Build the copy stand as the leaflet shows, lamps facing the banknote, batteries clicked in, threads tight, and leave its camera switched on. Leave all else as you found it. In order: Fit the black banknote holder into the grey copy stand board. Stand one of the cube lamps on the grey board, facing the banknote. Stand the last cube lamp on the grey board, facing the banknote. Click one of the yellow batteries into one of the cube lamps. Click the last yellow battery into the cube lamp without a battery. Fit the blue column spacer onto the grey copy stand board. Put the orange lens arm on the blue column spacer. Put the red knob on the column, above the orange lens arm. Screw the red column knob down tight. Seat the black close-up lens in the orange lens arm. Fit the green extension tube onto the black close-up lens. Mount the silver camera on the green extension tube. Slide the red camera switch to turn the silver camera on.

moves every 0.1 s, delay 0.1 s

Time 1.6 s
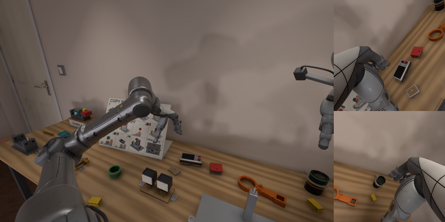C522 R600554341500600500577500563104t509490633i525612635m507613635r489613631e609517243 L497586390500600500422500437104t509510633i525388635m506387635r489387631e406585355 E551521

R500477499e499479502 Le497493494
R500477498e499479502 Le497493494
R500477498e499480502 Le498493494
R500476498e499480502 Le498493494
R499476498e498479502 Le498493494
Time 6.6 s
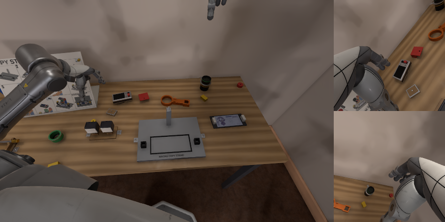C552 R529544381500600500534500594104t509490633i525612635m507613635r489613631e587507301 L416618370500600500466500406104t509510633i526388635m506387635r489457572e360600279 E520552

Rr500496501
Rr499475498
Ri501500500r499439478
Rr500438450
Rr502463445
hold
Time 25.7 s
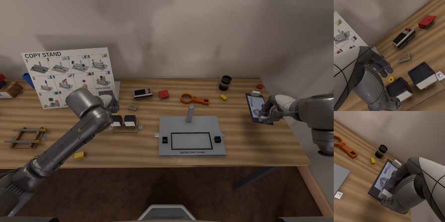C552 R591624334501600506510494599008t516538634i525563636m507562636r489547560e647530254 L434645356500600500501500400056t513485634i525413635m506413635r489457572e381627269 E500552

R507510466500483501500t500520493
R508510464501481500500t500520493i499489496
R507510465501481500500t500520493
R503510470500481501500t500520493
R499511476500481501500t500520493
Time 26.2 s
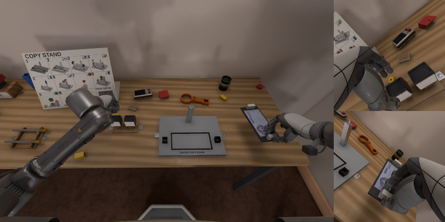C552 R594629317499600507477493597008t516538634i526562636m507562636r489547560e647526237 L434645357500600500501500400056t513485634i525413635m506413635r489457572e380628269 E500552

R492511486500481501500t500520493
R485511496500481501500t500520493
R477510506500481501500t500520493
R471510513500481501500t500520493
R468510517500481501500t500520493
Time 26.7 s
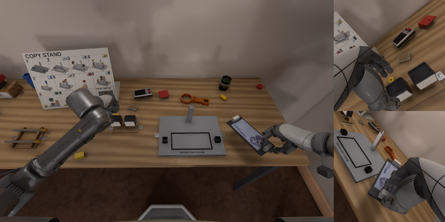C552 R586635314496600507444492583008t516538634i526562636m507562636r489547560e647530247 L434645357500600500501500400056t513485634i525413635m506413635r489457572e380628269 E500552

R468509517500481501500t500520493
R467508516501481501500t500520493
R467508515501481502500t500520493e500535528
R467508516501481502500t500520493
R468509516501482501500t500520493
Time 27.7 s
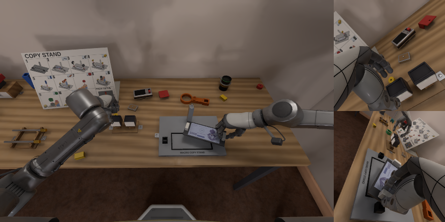C552 R553647332490599502404489525008t516538634i526562636m507562636r489547560e641560283 L434645356500600500501500400056t513485634i525413635m506413635r489457572e381627268 E500552

R480517509501483501500t500520493
R487519505500486501500t500520493
R493518503500490501500t500520493
R497514500500495500500t500520493
R500509499501498500500t500520493
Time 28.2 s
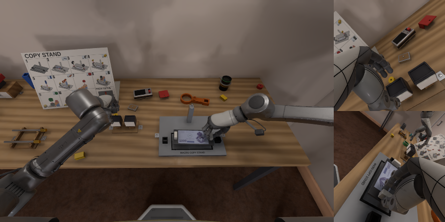C552 R545657335488599499401488500008t516538634i526562636m507562636r489547560e635571291 L434645356500600500501500400056t513485634i525413635m506413635r489457572e381627268 E500552

R500503499501499500500t500520493
R500500499t500520493
Rt500520493
Rt500520493
Rt500520493
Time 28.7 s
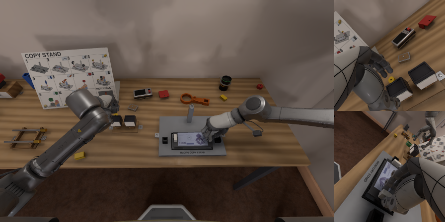C552 R545659335488599500401488499008t516538634i526562636m507562636r489547560e634572291 L434645356500600500501500400056t513485634i525413635m506413635r489457572e381627268 E500552

Rt500520493
R499498499t500520493
Rt500520493
Rt500520493
Rt500520493m499485491
Rt500520493
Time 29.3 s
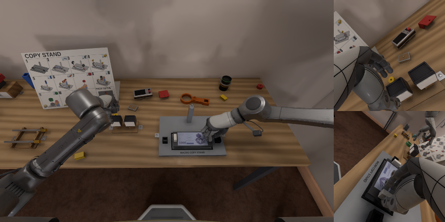C552 R545658335488599500401488499008t516538634i526562636m507562636r489547560e634572291 L434645356500600500501500400056t513485634i525413635m506413635r489457572e381627268 E500552

Rt500520493
R499499499500500501500t500520493
R498501499500499503500t500520493
R498502499t500520493
R499503499500499502500t500520493
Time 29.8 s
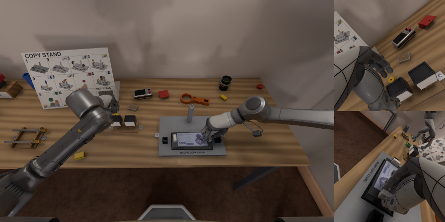C552 R545659336486599500401486498008t516537634i526562636m508562635r489547560e634574291 L434645356500600500501500400056t513485634i525413635m506413635r489457572e381627268 E500552

R500504499t501520493
R500504499t501520493
R499504499t501519493
R499504499t501519493
R499504499t501520493
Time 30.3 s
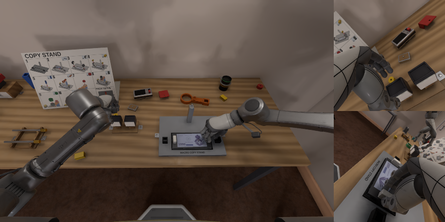C552 R544662336485599500401485497009t516537634i526562635m508562635r489547560e634576290 L434645356500600500501500400056t513485634i525413635m506413635r489457572e381627268 E500552

R500503499t501520493
R500503498t501520493
R500503499t501520493
R500503499t501520493
Rt501520493
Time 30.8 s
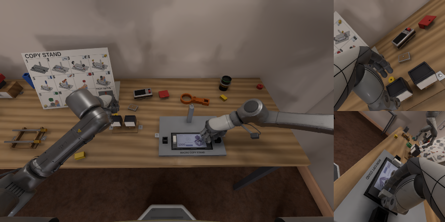C552 R545663336485599500401485497008t516537634i526562635m508562635r489547560e634578291 L434645356500600500501500400056t513485634i525413635m506413635r489457572e381628269 E500552

Rt501520493
Rt502520493
Rt502520493
R500500498t502520493
R500496498t502520493
R500493499t502520493
R500492499501500500500t502520493
R500494498t502520493m497484491
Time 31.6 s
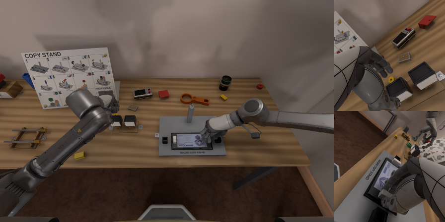C552 R545661335485599500401485497008t516537634i526562635m508562635r489547560e634576290 L434645356500600500501500400056t513485634i525413635m506413635r489457572e381627268 E500552

Rt502520493
Rt502520493
Rt502520493m501486492
Rt502520493
R500499499499499499500t502520493
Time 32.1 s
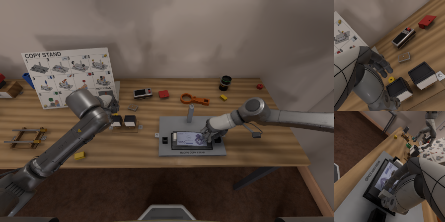C552 R545661335485599500401485497008t516537634i526562635m506561635r489547560e634575290 L434645356500600500501500400056t513485634i525413635m506413635r489457572e381627268 E500552

R501500499498498497500t502520493
R501501500497497497500t502520493m499485492
R500501500497497497500t502520493
R500501499498498498500t502520493
R500502499t502520493
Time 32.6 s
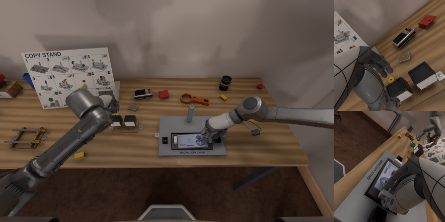C552 R545662335490599496401490493008t516537634i526562635m506561635r489547560e632574294 L434645356500600500501500400056t513485634i525413635m506413635r489457572e381627268 E500552

R500502498t502520493
Rt502520493
Rt502520493
Rt502520493
Rt502520493
R500499498t502520493
R500496498t502520493
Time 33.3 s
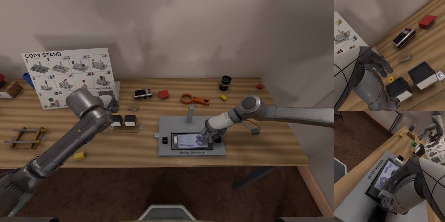C552 R546662335490599495401490493008t516537634i526562635m506561635r489547560e632574294 L434645356500600500501500400056t513485634i525413635m506413635r489457572e381628268 E500552

R500494498499501500500t502520493
R500493498t502520493
R500494499t502520493
Rt502520493i497489496
Rt502520493
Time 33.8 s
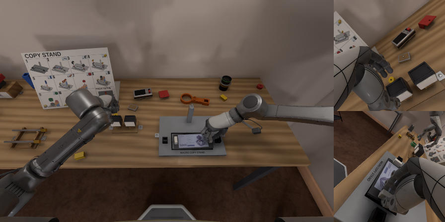C552 R546660335491599495401490494009t516537634i526562635m506561635r489547560e633573294 L434645356500600500501500400056t513485634i525413635m506413635r489457572e381627268 E500552

Rt502520493
Rt502520493
R499499499501500501500t502520493
R498500500502501502500t502520493
R497501500502501502500t502520493
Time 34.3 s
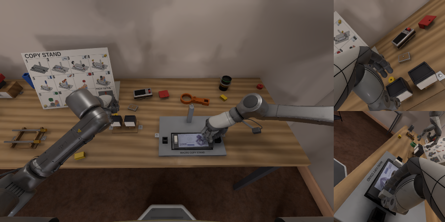C552 R545660335490599495401490494009t516537634i525562636m506561635r489547560e633573293 L434645356500600500501500400056t513485634i525413635m506413635r489457572e381627268 E500552

R497502500502501502500t502520493
R498503500t502520493
R499504499501500501500t502520493
R499504499t502520493
R499504499t502520493m499486492
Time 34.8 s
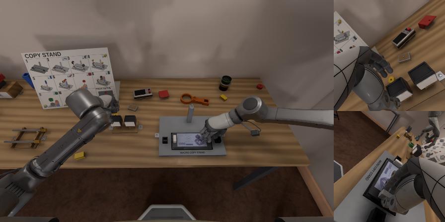C552 R544662335487599498401487495009t516537634i525562636m506561635r489547560e633576292 L434645356500600500501500400056t513485634i525413635m506413635r489457572e381627268 E500552

R500504499t502520493
R500504499t501520493
Rt501520493
R500499500t501520493
R500499499t501520494
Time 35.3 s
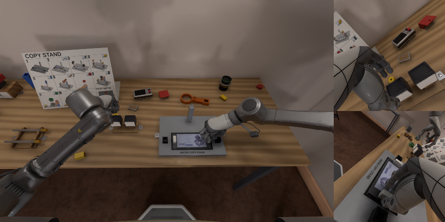C552 R545663336487599498401487495008t516537634i525562636m505561635r489547560e633576293 L434645356500600500501500400056t513485634i525413635m506413635r489457572e381628269 E500552

Rt501520493
Rt501520493
Rt501520493
Rt501520493
Rt501519494m500486493
Rt500509497i499495498m501493497 L499501499
Rt500499500i500501500m501500500 L499505499t500499500
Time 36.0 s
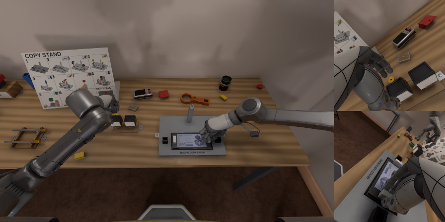C552 R545663336487599498401487495009t516537634i525562636m505561635r489547560e633576293 L434645356500600500501500400056t513485634i525413635m506413635r489457572e381628268 E500552

R499500499500499500500m500501500 L498511499t501496500i500504500m500504500
L499518499t501495500i500505500m500505500
R500496499t500499500i500501500m499501500 L499519499t501495500i500505500m500505500
R500490499i500502500m500501500 L500515499t501496500i500505500m500505500
R499485499t499495500i500506500m500506500r500499501 L499509499t501497500i500505500m501505500
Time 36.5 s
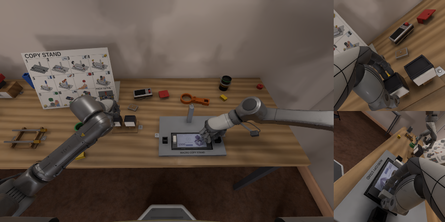C552 R544661335487599498401487494014t516534634i525565636m505563635r489547560e633575293 L433653356500600500501500400044t514480634i525419635m506419635r489457572e381630264 E500552

R499484499t499494500i500507500m501507500r500498505 L499504498t500497500i500504500m501505500
R500487499t499496500m501506500r500497507 Lt500497500i500504500m500505500
Rt500499500r500497507 L500499499t501497500i500504500m500505500
Rt500501500r500499506 Lt500501500i500504500m499500500
Lt500499500i501500500m500501500
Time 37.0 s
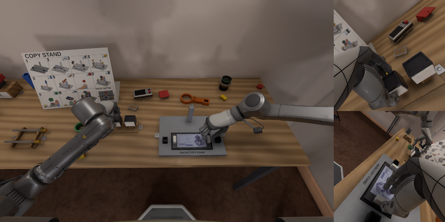C552 R544657335488599498401487494025t515529634i525571636m506571635r489543569e634572293 L433654356500600500501500400037t514478634i525424635m507425636r489457572e382630264 E500552

Lt501490498i500503499m500505498r500500498
Rr500500501 Lt502481496i499506498m500509497r500500497
Lt502478495i498510498m499511496r500500497
Lt502479495r500500497
Lt502479495i499510498m500512496r500500497
